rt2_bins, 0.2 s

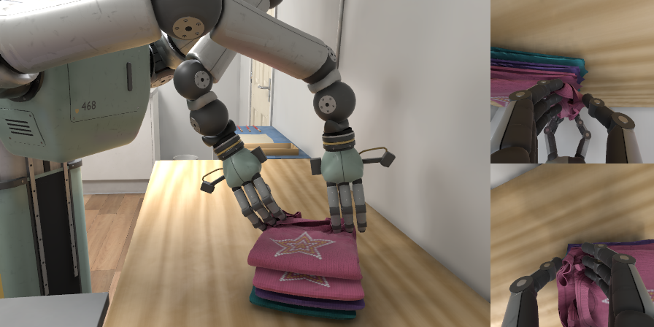R 613 112 96, 20 1 -98, 21 -98 3, 30, tips 0 -25 145, 23 23 147, 0 23 147, -23 27 146. L 465 80 94, 57 9 -82, -21 98 -4, 30, tips 0 25 145, 23 -24 147, 0 -23 147, -23 -23 147. Base. Camera 687 -608 398, -37 89 -27, 92 39 3

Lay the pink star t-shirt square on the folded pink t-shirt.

0 127 132 128 133 128 128 182 128 126 128 128 130 128 128 129 128 128 129 128 127 132 128 134 128 128 187 128 129 128 128 127 128 128 127 128 128 127 128 128 128 128
